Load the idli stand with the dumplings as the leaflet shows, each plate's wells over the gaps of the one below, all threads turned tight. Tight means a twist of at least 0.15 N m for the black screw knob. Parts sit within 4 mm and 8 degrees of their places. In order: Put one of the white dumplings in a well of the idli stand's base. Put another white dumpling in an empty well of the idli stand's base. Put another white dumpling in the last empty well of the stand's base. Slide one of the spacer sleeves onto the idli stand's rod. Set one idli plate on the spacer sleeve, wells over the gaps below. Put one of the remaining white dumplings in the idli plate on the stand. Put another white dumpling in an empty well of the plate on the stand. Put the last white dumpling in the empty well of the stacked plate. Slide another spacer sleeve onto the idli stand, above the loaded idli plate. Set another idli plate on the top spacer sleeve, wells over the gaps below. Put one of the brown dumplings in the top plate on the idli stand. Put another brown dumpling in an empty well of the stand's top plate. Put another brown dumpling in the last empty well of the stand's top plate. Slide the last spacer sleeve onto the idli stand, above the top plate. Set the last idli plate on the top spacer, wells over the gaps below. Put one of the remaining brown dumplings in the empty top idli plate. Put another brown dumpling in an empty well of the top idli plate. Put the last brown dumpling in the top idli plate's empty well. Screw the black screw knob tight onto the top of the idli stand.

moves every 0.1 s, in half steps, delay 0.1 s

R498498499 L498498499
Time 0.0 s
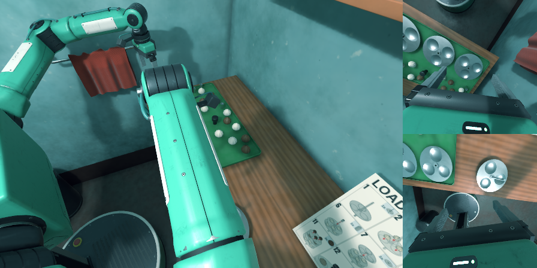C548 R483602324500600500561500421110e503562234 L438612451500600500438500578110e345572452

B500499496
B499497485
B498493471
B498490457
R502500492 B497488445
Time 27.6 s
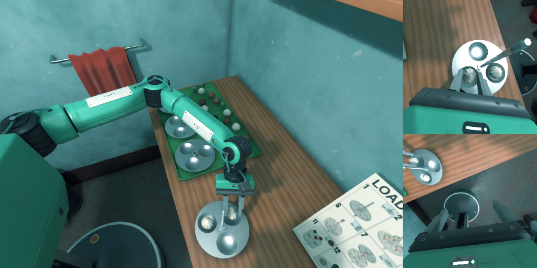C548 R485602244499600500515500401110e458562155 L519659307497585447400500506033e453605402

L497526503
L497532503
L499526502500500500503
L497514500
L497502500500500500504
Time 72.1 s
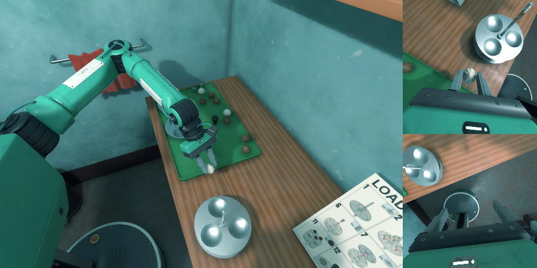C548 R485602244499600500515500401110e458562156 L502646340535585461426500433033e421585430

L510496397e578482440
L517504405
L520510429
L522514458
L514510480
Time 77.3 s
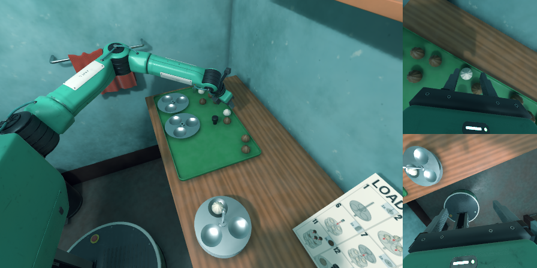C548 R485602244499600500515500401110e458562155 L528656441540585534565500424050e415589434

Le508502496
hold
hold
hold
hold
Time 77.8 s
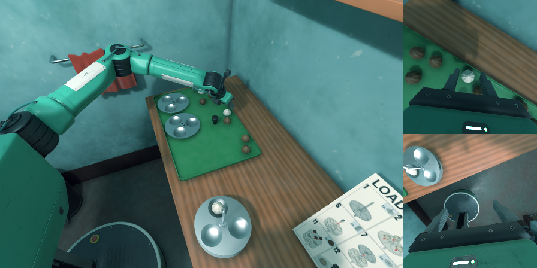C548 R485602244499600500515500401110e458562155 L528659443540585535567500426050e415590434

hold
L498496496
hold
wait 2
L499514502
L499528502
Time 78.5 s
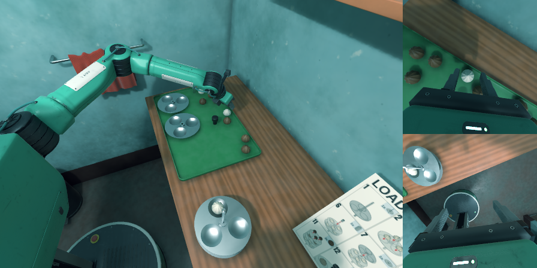C548 R485601244499600500515500401110e458562155 L528659442540585535567500426050e415590434

L499536502
L497534500
L497530500
L498524499
L498512499
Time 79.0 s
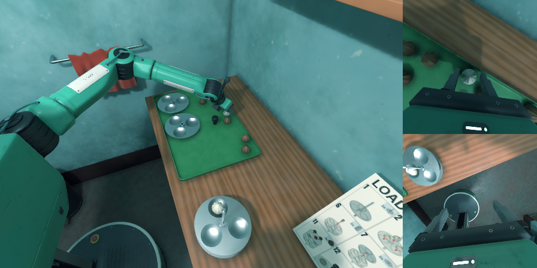C548 R485602244499600500515500401110e458562155 L528668443540585535567500426050e417593433

hold
hold
L498498499500500500497
L498498499
L498498499500500500497
hold
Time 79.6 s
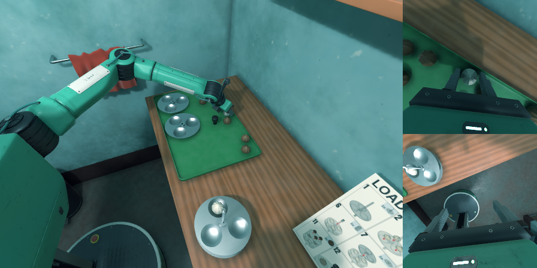C548 R485602244499600500515500401110e458562155 L528670443539585535567500426047e417594433

L497496497500500500497
hold
L498496499500500500497
hold
hold
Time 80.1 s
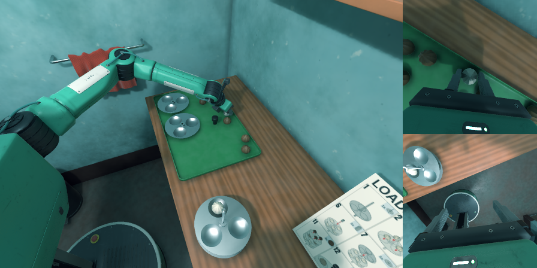C548 R485602244499600500515500401110e458562155 L528670443539585535567500426040e417594433

L498498499500500500497
hold
hold
L498486499501500498497
L498464499
L496440486500502500500
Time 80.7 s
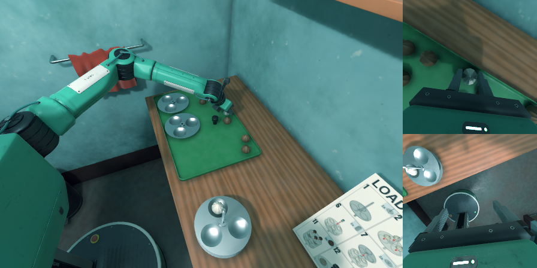C548 R485602244499600500515500401110e458562155 L528668443540585535567500426037e417594433

L491424467500506500497
L486432439500510500500e490470502
L481456414500510500500
L479476400500510500497
L478484396499510502500
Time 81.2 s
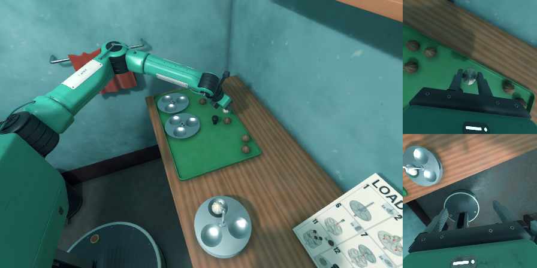C548 R485601244499600500515500401110e458562155 L525653428542585533561500421035e413587435

L476486394499508502500e515488492
L475486396500508500500e520486488
L476486394500510500500e520486488
L476488394500510500500e530490483
L478486396500510500500e531486482
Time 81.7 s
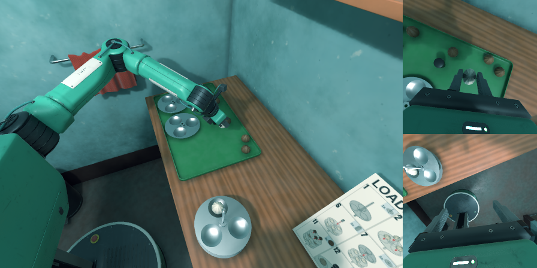C548 R485602244499600500515500401110e458562156 L519650399545585529554500416034e416584433

L476488394500510500497
L475488396499510502500
L476486394499510502500
L476486394500510500500e548480464
L476488394500508500500
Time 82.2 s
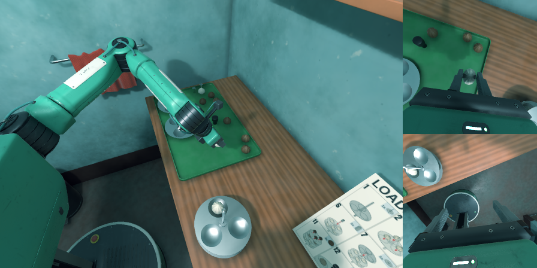C548 R485602244499600500515500401110e458562156 L513646371547585524546500411033e425581427

L478486396500508500500
L476486397500510500500
L476486397500510500500e553482448
L476486397500510500500e556478440
L476486397500510500500
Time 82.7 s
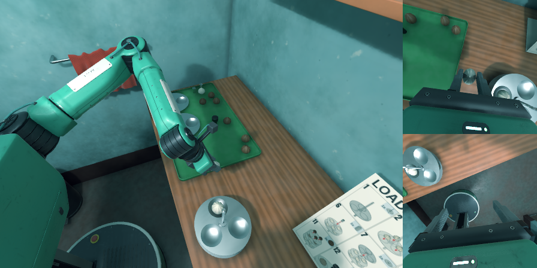C548 R485601244499600500515500401110e458562156 L507643342549585521538500408033e439576415

L476486394500510500500
L475488396500510500500
L476486397500510500500e548486423
L476488397500510500500e545484421
L476486394497510500500e542490418
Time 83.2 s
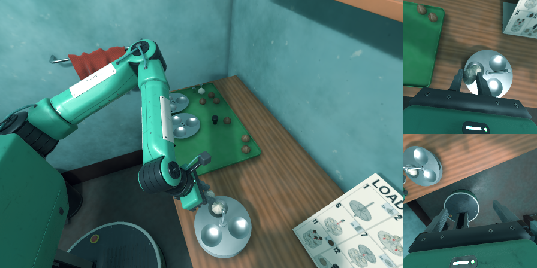C548 R485602244499600500515500401110e458562156 L500640313551585516529501404033e453572396

L487500406497510500500e537500424
L506524421500512500500
L519538446500510500500
L524538478
L518526500
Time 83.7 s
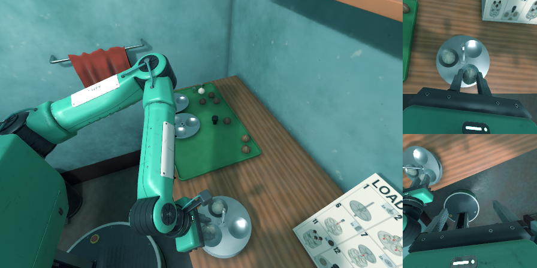C548 R485602243499600500515500401110e458562156 L501645292551585511521501402033e463573376

hold
L499500502
hold
hold
hold
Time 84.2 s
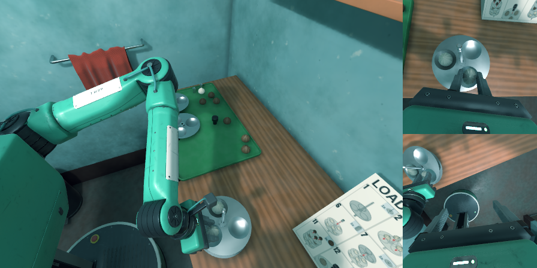C548 R485602244499600500515500401110e458562155 L503648292552585511521500402033e464576376

L497498503
L496498505
L496498505
hold
hold
L497514500
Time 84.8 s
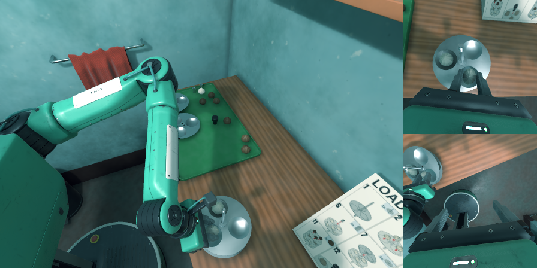C548 R485602244499600500515500401110e458562155 L503648293552585511521500402033e464576376

L497530497
L497532497
L497526500500500500503
L497514503
L497504503500500500504
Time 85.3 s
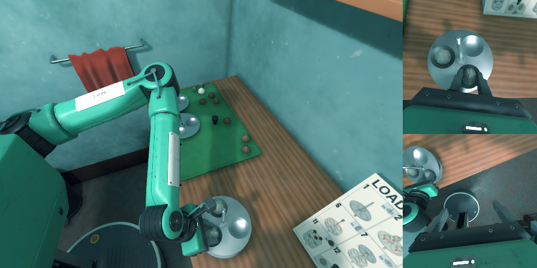C548 R485602244499600500515500401110e458562155 L502654292552585511521500402036e465580375

hold
L499498502500500500507
hold
L496494499
L484480497
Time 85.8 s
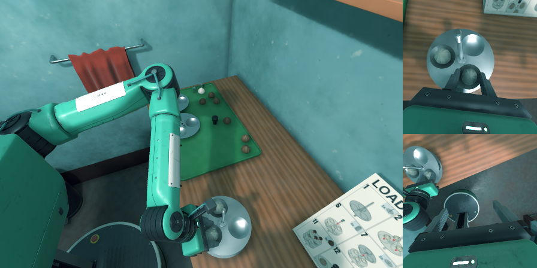C548 R485602244499600500515500401110e458562155 L502655292551585511521500402047e465581375

L472464503498500499503e492474506
L466456529498496499500
L466456560500492500500
L478474589500492500500
L491496604500492500500e455498588
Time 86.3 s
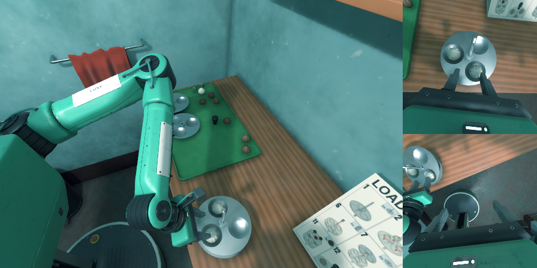C548 R485602243499600500515500401110e458562156 L496646298552585512523500403050e461574381

L497504610500492500500e450502588
L499504608500492500500e444506589
L496504608502492501500e440510585
L497504610502492501500e434512583
L499504608500492500500e429512579
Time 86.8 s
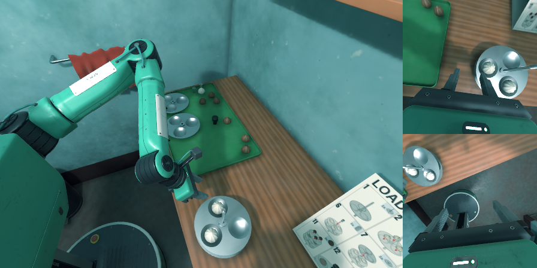C548 R485602244499600500515500401110e458562155 L495647327550585516530500405050e447575406

L499504608500490500500e427512572
L496504608500490500500e424516567
L497504607500492500500e419520566
L499504608500492500500e420518556
L499504608500492500500e421518548
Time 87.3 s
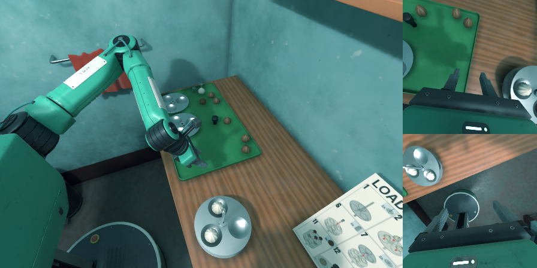C548 R485601244499600500515500401110e458562155 L495648357549585520538500407050e425579426

L497504607501492498500e424522541
L498504605501492498500e425518537
L500504607500492500500
L499502608500492500500
L497504607502492501500
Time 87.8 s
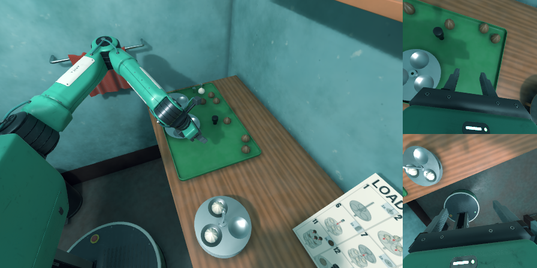C548 R485602244499600500515500401110e458562155 L496650387548585523545499410050e403584438

L498504605500492500500e446512515
L500504607501490498500
L498502605501490498500
L497504607500492500500
L499502608500492500500
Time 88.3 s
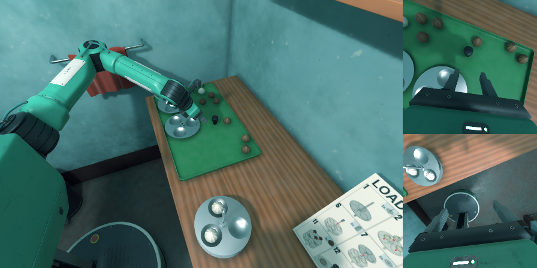C548 R485602244499600500515500401110e458562156 L496651416545585527552500414050e388589443

L498504605500492500500
L498504605501492498500e483504502
L500502607501492498500e489500501
L498500605500492500500e494500501
L497502607502492501500
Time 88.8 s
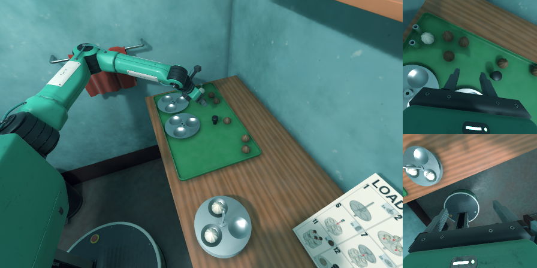C548 R485602244499600500515500401110e458562156 L496653447543585530558499418050e380592444

L497502607503492500500
L498504605501492498500
L498502605501492498500
L499502601501492498500
L499504592500492500500
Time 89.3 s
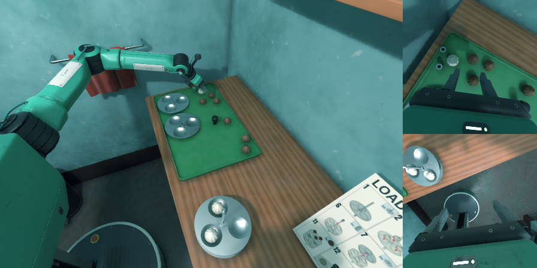C548 R485601244499600500515500401110e458562156 L496654476541585533564500423050e381593444

L499514564e528494495
L500520531503498500500
L499514510503498500500
hold
hold
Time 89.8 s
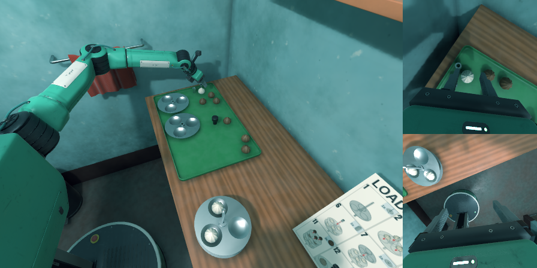C548 R485602244499600500515500401110e458562155 L496659492539585535567500425050e387593443

hold
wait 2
L499496494
L501494493
hold
L498496496
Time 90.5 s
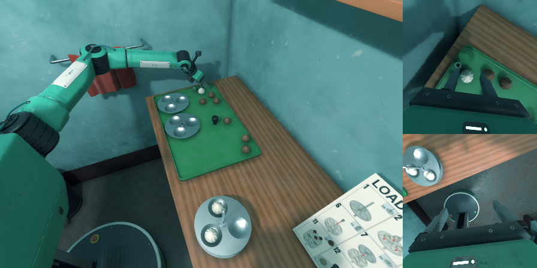C548 R485601244499600500515500401110e458562156 L496659491539585535567500426050e387593443

hold
hold
L497508500
L496524502
L493532502
L494532501
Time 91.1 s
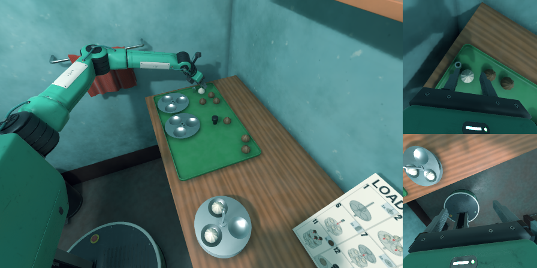C548 R485601244499600500515500401110e458562156 L496661491539585535567500426050e387593443

L497530500
L500526497
L500516497
hold
hold
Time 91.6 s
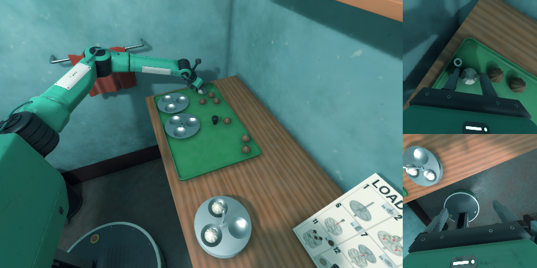C548 R485602244499600500515500401110e458562156 L495670492539585535567500426050e389595443

L497496497500500500497
L497496497
L500496497500500500497
L500496497
L498496499500500500497
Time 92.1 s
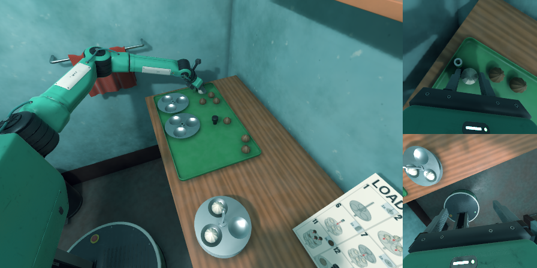C548 R485601244499600500515500401110e458562155 L495670492539585535567500426044e389595443

L497496497
L497496497500500500497
hold
hold
L500480497501500498497
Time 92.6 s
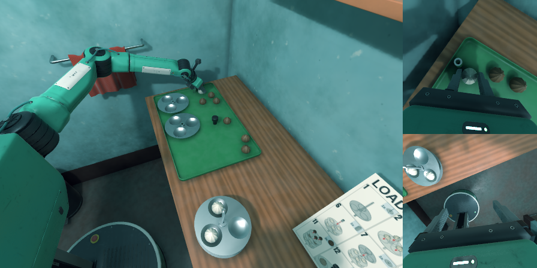C548 R485601244499600500515500401110e458562155 L495670492539585535567500426040e389595443

L500458497
L502440486500510500500
L504432470500522500497
L509442445500530500500
L514462421500536500500
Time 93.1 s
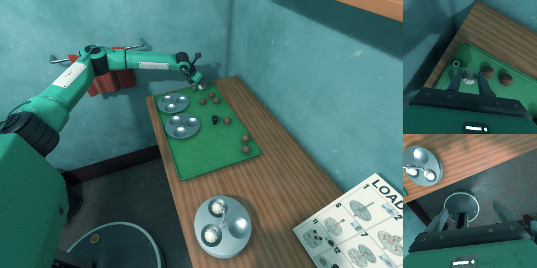C548 R485601244499600500515500401110e458562155 L496659489542585532561500421037e384594443

L518480403500538500497e492494501
L520488392500538500500e497492500
L520490389498536499500
L518492388498536499500
L517492389500538500497
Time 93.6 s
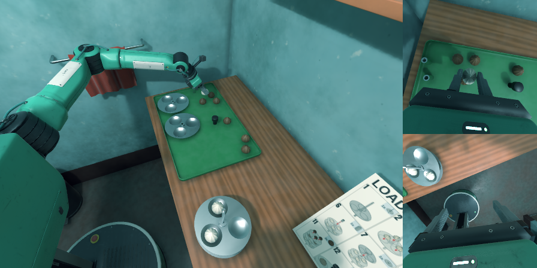C548 R485601244499600500515500401110e458562155 L501653463551585516531500405035e380593444

L518490388500538500500
L518490388499538502500
L518490388499538502500e529490496
L517492389498536499500e531484494
L515492388498536499500
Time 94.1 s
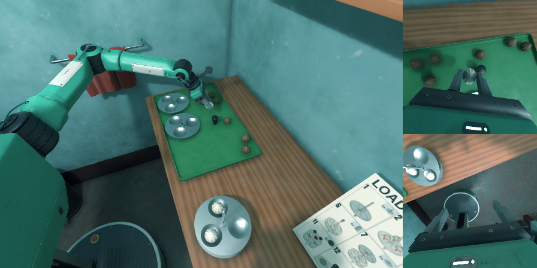C548 R485601244499600500515500401110e458562156 L506651433552585498495501400034e384592443

L514490389500538500500
L514490389500538500500
L516490391498536499500
L515492388497536500500
L514490389500538500500e562486482
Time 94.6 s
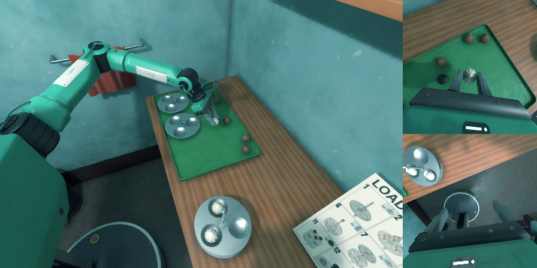C548 R485601244499600500515500401110e458562156 L511650403549585480462500408033e395590441

L513490391500538500500e565486478
L513490391500536500500e563492477
L514492392500536500500e567494473
L514492392498538499500e571494468
L513490391498538499500e571496465
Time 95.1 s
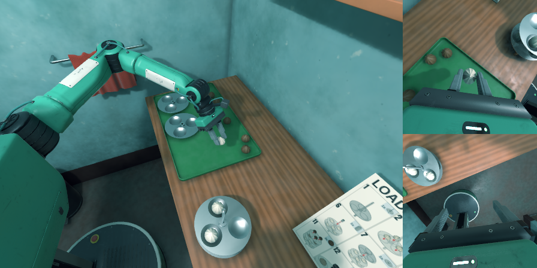C548 R485602244499600500515500401110e458562156 L515648373539585465432500427033e411587435

L511492392500536500500e572498461
L511492392500536500500e574500455
L513492394500536500500e576504449
L513490394500538500500e574504445
L510490394498538499500
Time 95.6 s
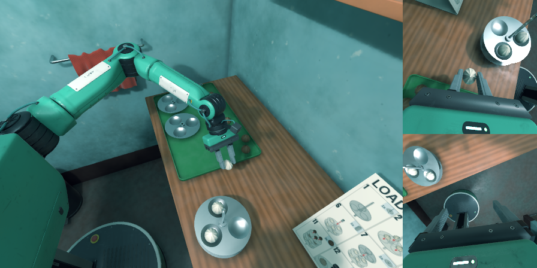C548 R485602244499600500515500401110e458562156 L519646343524585453411500454033e431586424

L510490394498536499500
L512494395500536500500
L507500394500536500500
L502504398498536499500e560512425
L497510404498534499500
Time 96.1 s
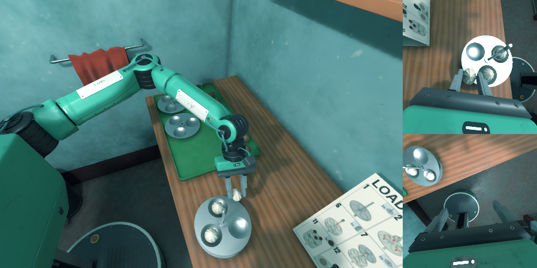C548 R485602244499600500515500401110e458562155 L522645314506585448401500488033e450588406

L496508424500522500500
L496508445500508500500
L496506471
L498502490
L499498502
